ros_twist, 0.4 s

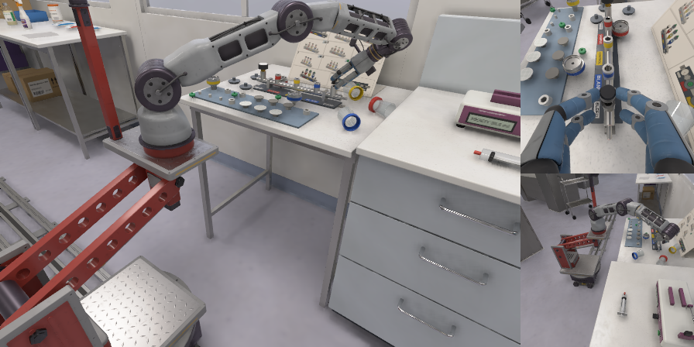R 895 -300 958, -5 70 -71, 100 2 -5, 19, tips 19 -17 146, 18 19 148, -18 27 147, -18 -27 146. Base. Camera -240 -769 1316, 67 50 -55, 60 -80 0

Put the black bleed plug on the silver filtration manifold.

twist: {linear: {x: -0.001, y: -0.006, z: -0.019}, angular: {x: 0.05, y: -0.14, z: 0.00}}
gripper: {position: 0.004}
thumb: {thumb_x: 0.000, thumb_y: 0.000, thumb_z: 0.000}
index: {index_x: 0.000, index_y: 0.000, index_z: 0.000}
middle: {middle_x: 0.000, middle_y: 0.000, middle_z: 0.000}
ring: {ring_x: 0.000, ring_y: 0.000, ring_z: 0.000}
cmd_vel: {linear: {x: 0.000, y: 0.000}, angular: {z: 0.000}}
